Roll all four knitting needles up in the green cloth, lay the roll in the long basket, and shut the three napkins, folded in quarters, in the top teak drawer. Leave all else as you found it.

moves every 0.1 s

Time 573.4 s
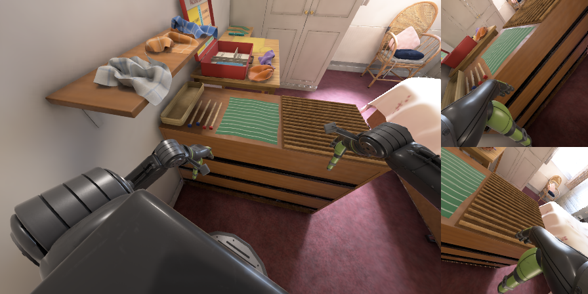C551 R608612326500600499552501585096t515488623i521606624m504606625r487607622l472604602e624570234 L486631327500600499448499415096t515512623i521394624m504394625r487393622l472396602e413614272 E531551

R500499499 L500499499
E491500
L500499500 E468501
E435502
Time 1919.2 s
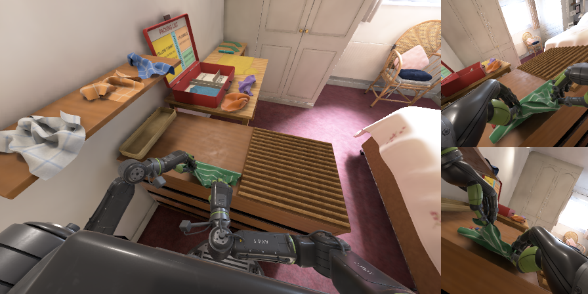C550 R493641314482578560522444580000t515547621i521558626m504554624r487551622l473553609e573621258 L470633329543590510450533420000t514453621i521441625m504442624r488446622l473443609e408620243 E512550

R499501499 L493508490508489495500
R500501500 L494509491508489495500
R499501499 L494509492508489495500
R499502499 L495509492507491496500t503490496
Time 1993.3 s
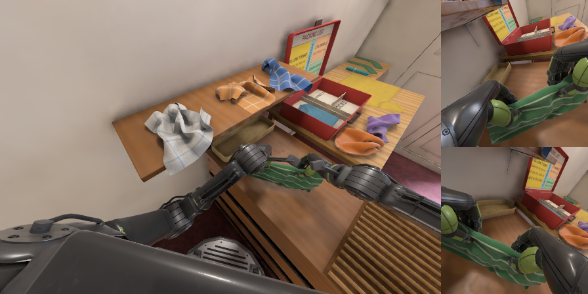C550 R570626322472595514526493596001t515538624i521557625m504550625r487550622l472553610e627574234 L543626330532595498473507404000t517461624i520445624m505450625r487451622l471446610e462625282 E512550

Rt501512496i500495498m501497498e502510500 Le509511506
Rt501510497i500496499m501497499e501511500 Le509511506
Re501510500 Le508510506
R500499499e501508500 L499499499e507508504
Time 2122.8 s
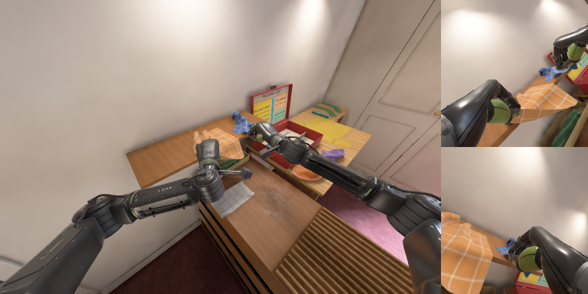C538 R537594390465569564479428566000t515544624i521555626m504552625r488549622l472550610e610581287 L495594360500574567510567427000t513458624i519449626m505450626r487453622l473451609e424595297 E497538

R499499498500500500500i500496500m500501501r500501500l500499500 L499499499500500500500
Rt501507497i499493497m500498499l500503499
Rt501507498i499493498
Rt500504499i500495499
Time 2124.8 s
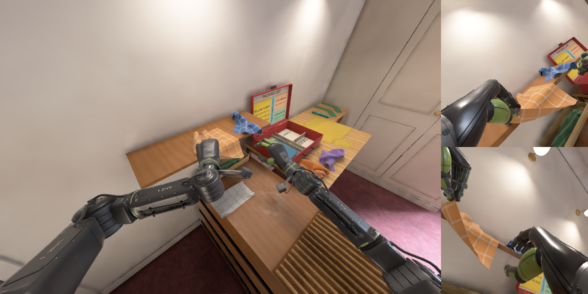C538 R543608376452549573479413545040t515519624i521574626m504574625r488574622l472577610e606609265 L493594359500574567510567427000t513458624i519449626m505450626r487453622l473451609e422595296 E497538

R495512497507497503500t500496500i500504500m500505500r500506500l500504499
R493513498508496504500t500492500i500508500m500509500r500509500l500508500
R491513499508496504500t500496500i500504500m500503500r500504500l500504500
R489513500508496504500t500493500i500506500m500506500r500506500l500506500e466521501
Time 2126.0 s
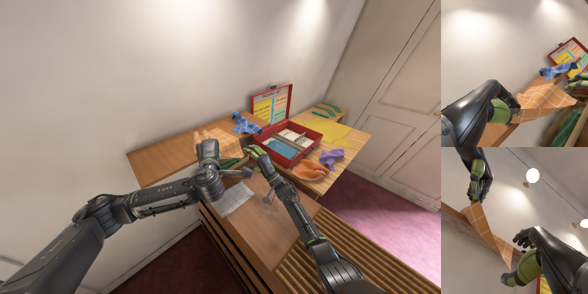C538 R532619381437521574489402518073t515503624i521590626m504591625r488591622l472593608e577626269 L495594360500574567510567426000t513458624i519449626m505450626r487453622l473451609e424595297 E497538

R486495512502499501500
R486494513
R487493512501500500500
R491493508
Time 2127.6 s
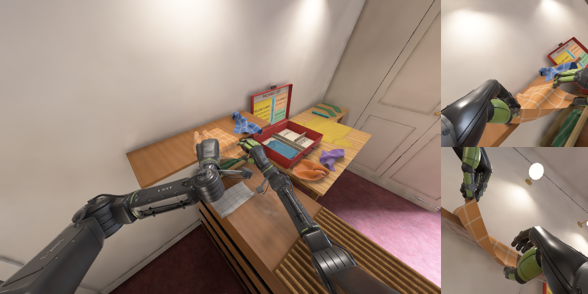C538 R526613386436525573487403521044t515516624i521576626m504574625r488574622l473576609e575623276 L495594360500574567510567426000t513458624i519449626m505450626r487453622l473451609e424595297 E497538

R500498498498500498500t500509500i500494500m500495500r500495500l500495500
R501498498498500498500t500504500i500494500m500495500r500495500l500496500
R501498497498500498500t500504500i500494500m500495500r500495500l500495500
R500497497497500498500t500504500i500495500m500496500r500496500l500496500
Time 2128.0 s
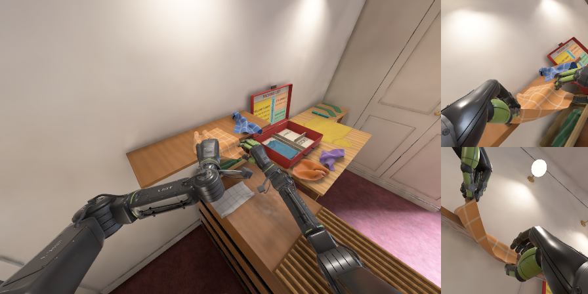C538 R526613386437528572484404524032t515522624i521569626m504568625r488569622l473571609e578622275 L495594360500574567510567426000t513458624i519449626m505450626r487453622l473451609e424595297 E497538

R500498497497500498500t500505500i500494500m500495500r500495500l500495500
R500498498497500498500t500505500m500496500
R500498498497500498500t500505500i500494500m500495500r500495500l500495500
Rt500505500m500496500
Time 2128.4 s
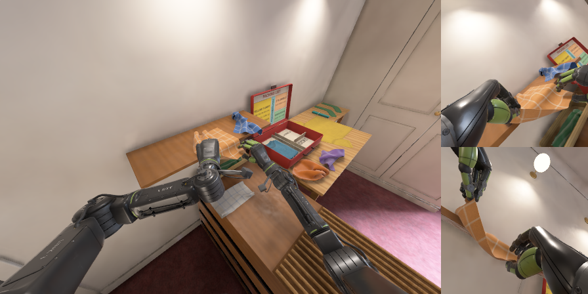C538 R527612385438534571482406529018t515529625i521562626m504562625r488562622l473564609e582621275 L495594360500574567510567426000t513458624i519449626m505450626r487453622l473451609e424595297 E497538

R500498498499500499500t500505500
Rt500502499i500497499r500493500l500493500
Rt500502499i500497499m500499500r500492500l500492500
Rt499501500i500501500r500501500l500501500
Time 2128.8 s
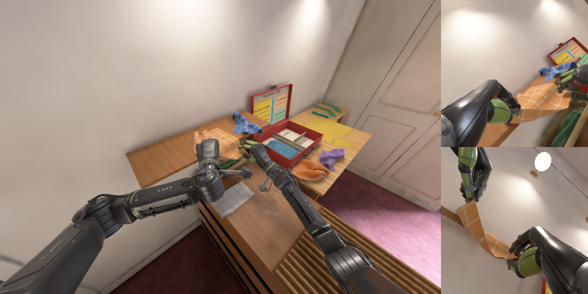C538 R527612385438535571481406529011t516532624i521558625m504560625r488555622l473557609e583620274 L495594360500574567510567426000t513458624i519449626m505450626r487453622l473451609e424595297 E497538

hold
Rt500503500i500500501m500499500r500503500l500503500
R500499499t500501500i500498500r500495500l500495500
R500500499t500504500i500496500m500497500r500497500l500497500
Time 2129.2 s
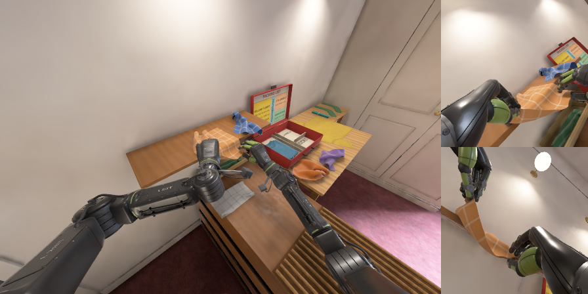C538 R527612385438535571481406529010t515534624i521559626m504559625r488558622l473560609e583620274 L495594360500574567510567426000t513458624i519449626m505450626r487453622l473451609e424595297 E497538

R499501499t500502500i500498499m500499500r500495500l500495500
Rt500504500i500495500m500496500r500495500l500495500
R499500499t500504500i500495500m500495500r500494500l500494500
Rt500504500i500495500m500495500r500494499l500494500
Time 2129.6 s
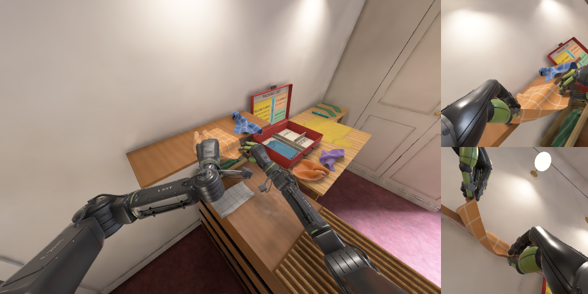C538 R527613385438535571481406529000t515539624i521553626m504554625r488550622l473552610e583620274 L495594360500574567510567426000t513458624i519449626m505450626r487453622l473451609e424595297 E497538

Rt500504500i500494499m500495500
Rt500505500i500494499m500495500
Rt500506500m500495500r500499500
Ri499496499
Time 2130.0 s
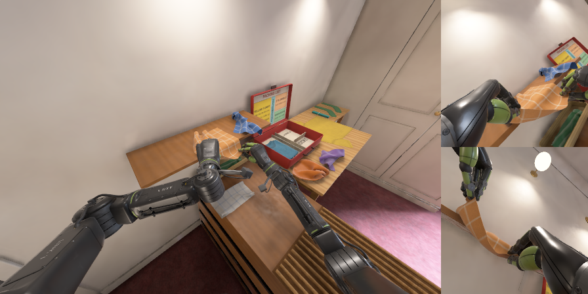C538 R527613385438535571481406529000t514539626i522551626m504549626r488547621l473549610e583620274 L495594360500574567510567426000t513458624i519449626m505450626r487453622l473451609e424595297 E497538

Rt501506498i499496499m500499499
Rt502512496i499492497m500497498
Rt503519492i499488495m501495497
Rt504528488i498485493m501493496
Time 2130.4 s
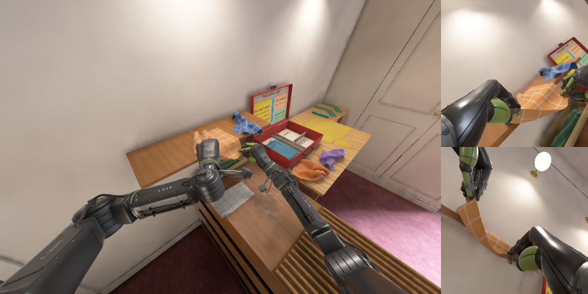C538 R527613385438535571481406529000t514539625i522549625m504548625r488547621l473549610e583620274 L495594360500574567510567426000t513458624i519449626m505450626r487453622l473451609e424595297 E497538

hold
hold
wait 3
R501495499498501499500
R503491499496503498500
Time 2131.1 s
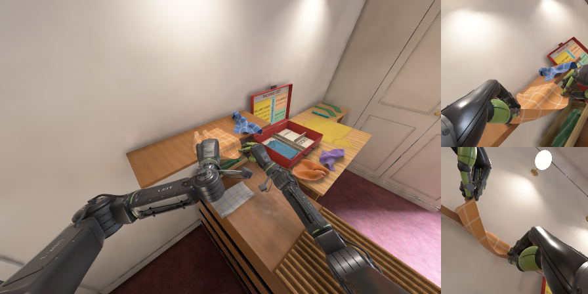C538 R527612385439537571481407531000t514540625i522547625m504548625r488547621l473549610e584620274 L495594360500574567510567426000t513458624i519449626m505450626r487453622l473451609e424595297 E497538

R504487499494504497500
R505486499493504496500
R506485500493504496500
R505485500493504496500
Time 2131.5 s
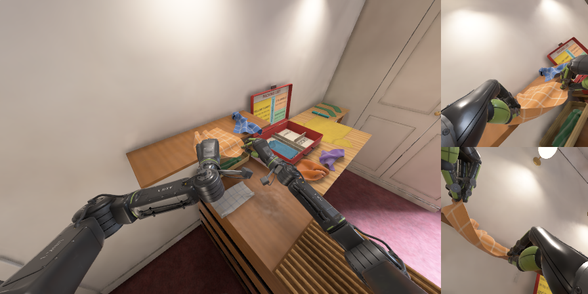C538 R530607386446547570478412542000t514540625i522547625m504548625r488547621l473549610e594613276 L495594360500574567510567426000t513458624i519449626m505450626r487453622l473451609e424595297 E497538

R503484500494504496500
R503485500494504496500
R502485501493505496500
R502486501493505496500
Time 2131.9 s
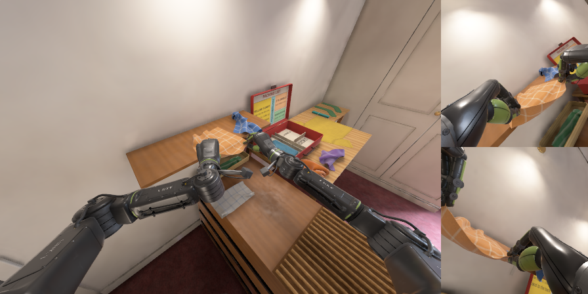C538 R531601387453556568476418552000t514540625i522547625m504548625r488547621l473549610e605599281 L495594360500574567510567426000t513458624i519449626m505450626r487453622l473451609e424595297 E497538

R503486501493506497500
R503486501493506497500
R501486501493505497500
R501488501494505497500
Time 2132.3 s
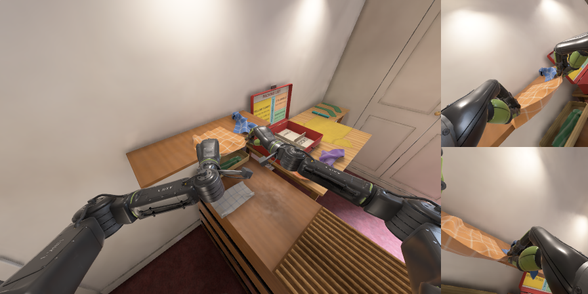C538 R533597387460564566478424561000t514540625i522547625m504548625r488547621l473549610e610584286 L495594360500574567510567426000t513458624i519449626m505450626r487453622l473451609e424595297 E497538

R501490501495504498500e502475509
R500492500496503498500
R500494499
hold
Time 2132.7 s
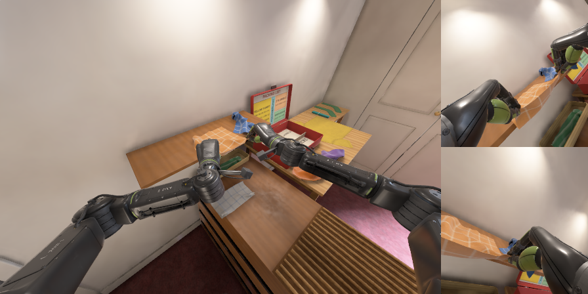C538 R534594388465569564479428566000t514540625i522547625m504548625r488547621l473549610e611576288 L495595360500574567510567426000t513458624i519449626m505450626r487453622l473451609e424595297 E497538

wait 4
R498498499
hold
hold
hold
B499500500
B494496500
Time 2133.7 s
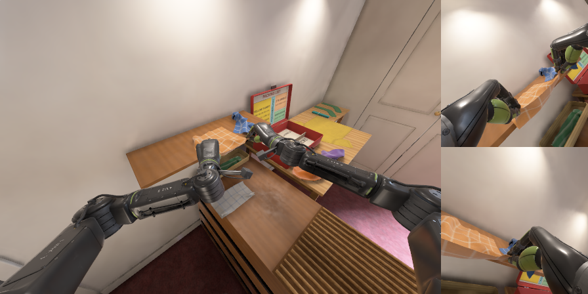C538 R533594388465569564479428566000t514540625i522547625m504548625r488547621l473549610e611576288 L495595360500574567510567426000t513458624i519449626m505450626r487453622l473451609e424595297 E497538

B484488500
B473480500
B463473500
B455468500
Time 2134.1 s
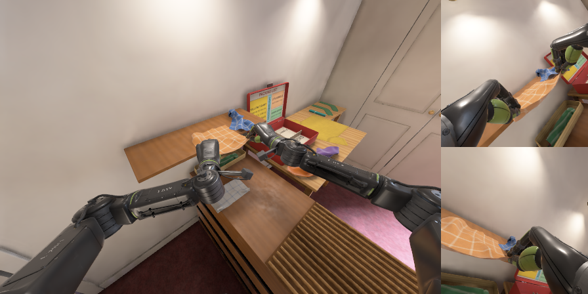C538 R537597380465569563478428566000t514540625i522547625m504548625r488547621l473549610e617579280 L499598352500574567511567426000t513458624i519449626m505450626r487453622l473451609e429598287 E497538

R502498497 B451466500
B451465500
B454467500
B459471500
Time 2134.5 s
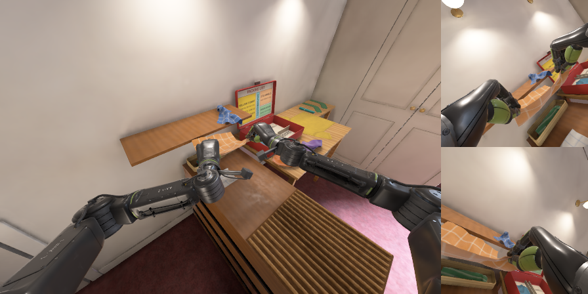C538 R534593388465569564478428566000t514540625i522547625m504548625r488547621l473549610e614575288 L496593360499574568510567427000t513458624i519449626m505450626r487453622l473451609e426594295 E497538

B466476500
B477483500
B488491500
hold
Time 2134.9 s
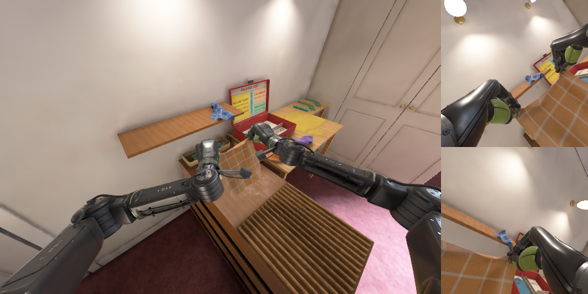C538 R533591386465568564478428566000t514540625i522547625m504548625r488547621l473549610e610573288 L495591358499574568510567427000t513458624i519449626m505450626r487453622l473451609e423592295 E497538

hold
hold
hold
hold
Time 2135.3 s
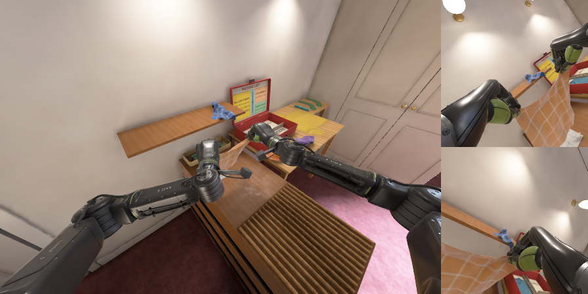C538 R535593384465569563478428566000t514540625i522547625m504548625r488547621l473549610e614574285 L497593356500574567510567426000t513458624i519449626m505450626r487453622l473451609e427593293 E497538

hold
hold
hold
hold
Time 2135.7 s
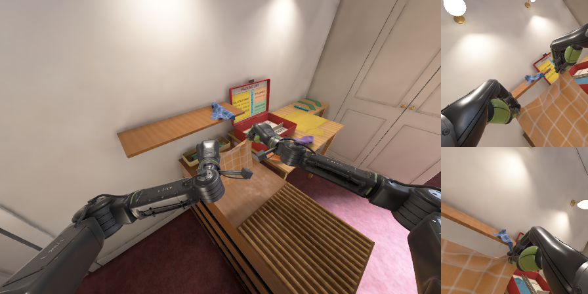C538 R534591385465569563478428566000t514540625i522547625m504548625r488547621l473549610e612573287 L496592357500574567510567427000t513458624i519449626m505450626r487453622l473451609e424592294 E497538

hold
hold
R500501498 L500501498
R499507498e499509501 L500507498e500509500
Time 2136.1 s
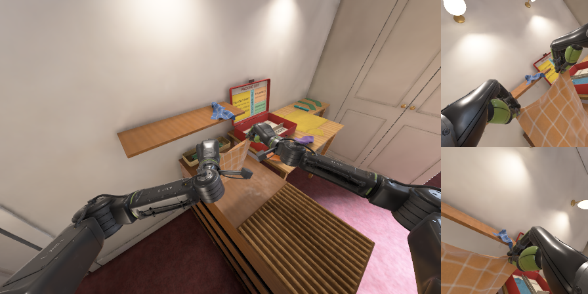C538 R536593384465569564478428566000t514540625i522547625m504548625r488547621l473549610e613574285 L498593356500574567510567427000t513458624i519449626m505450626r487453622l473451609e426593293 E497538

R499515499e499517501 L499515499e500517500
R499522499e499523501 L499522499e500522500
R499525499e498526500 L499525499e500524499
R499523499e498524501 L499523499e500523499
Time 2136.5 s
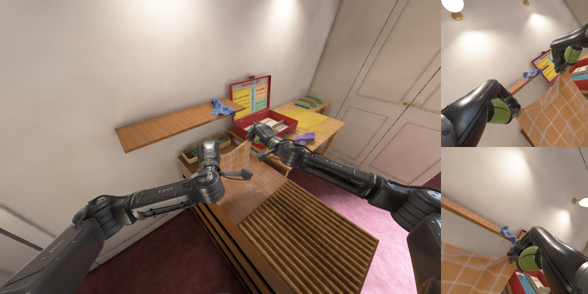C538 R532597388465569563478428566000t514540625i522547625m504548625r488547621l473549610e610579289 L494597360500574567510567426000t513458624i519449626m505450626r487453622l473451609e423597297 E497538

R499520499e499522501 L499521499e500521499
R499517499e499519501 L499518499e500519500
R499517499e499519501 L499518499e500519500
R499517499e499518501 L498517499e500519501
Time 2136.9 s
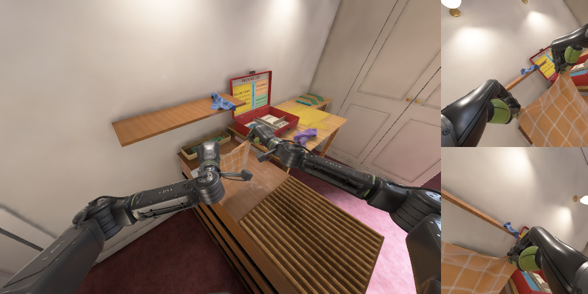C537 R529592387465569564478428566000t514540625i522547625m504548625r488547621l473549610e607573287 L491592359500574567510567427000t513458624i519449626m505450626r487453622l473451609e420592295 E497538

R499519499e499520501 L499519499e500520500
R499518499e499520501 L499519499e500520500
R499518499e499520501 L499518499e500519500
R499515499e500517501 L499515499e500518501
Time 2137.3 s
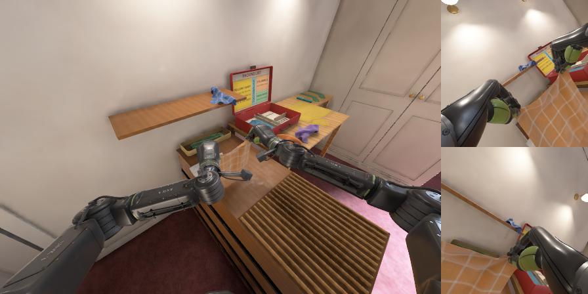C538 R532596387465569564478428566000t514540625i522547625m504548625r488547621l473549610e610577288 L494596359500574567510567426000t513458624i519449626m505450626r487453622l473451609e423596295 E497538

R499509499e501512502 L499509499e501514503
Le500506502
hold
hold
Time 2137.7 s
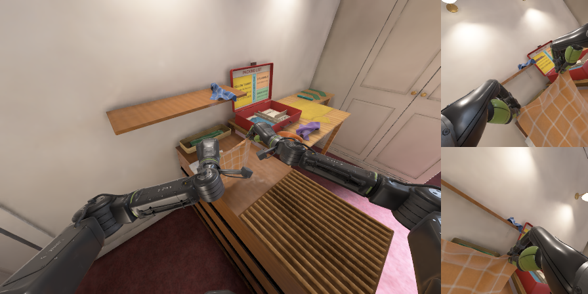C538 R533596387465569564478428566000t514540625i522548625m504548625r488547621l473549610e611578288 L495596359500574567510567427000t513458624i519449626m505450626r487453622l473451609e424597296 E497538

hold
hold
E499502
E489516
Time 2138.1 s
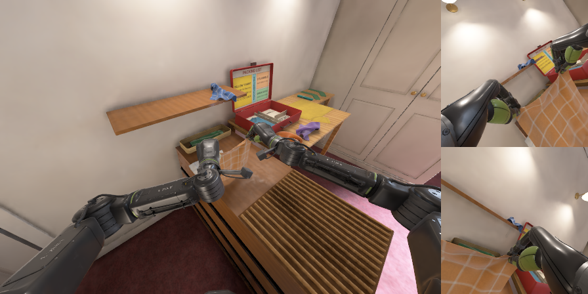C538 R533596387465569563478428566000t514540625i522548625m504548625r488547621l473549610e611578288 L495597359500574567510567427000t513458624i519449626m505450626r487453622l473451609e424597296 E497538

E472540
E456561
E454565
E466547
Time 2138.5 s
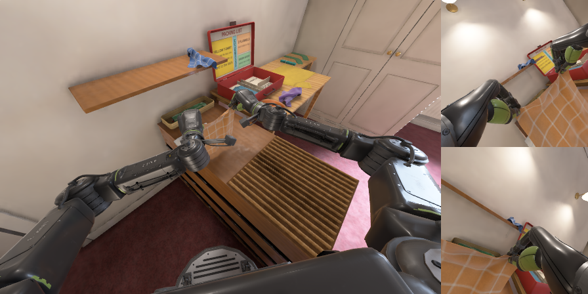C548 R513590393458569559471428563000t514540625i522548625m504548625r488547621l473549610e602571304 L478590361492574567519567428000t513458624i519449626m505450626r487453622l473451609e415591289 E490548

hold
hold
hold
hold
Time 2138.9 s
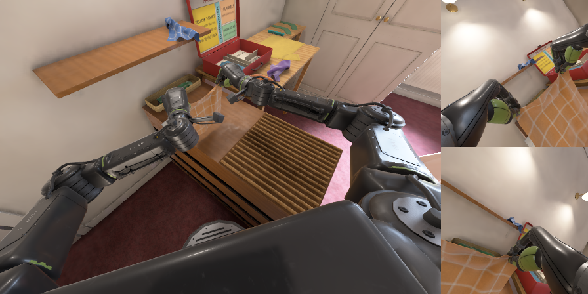C555 R498590393452569554464428559000t514540625i522548625m504548625r488547621l473549610e596571314 L467590357485574566526567431000t513458624i519449626m505450626r487453622l473451609e411591280 E485555

hold
hold
hold
hold
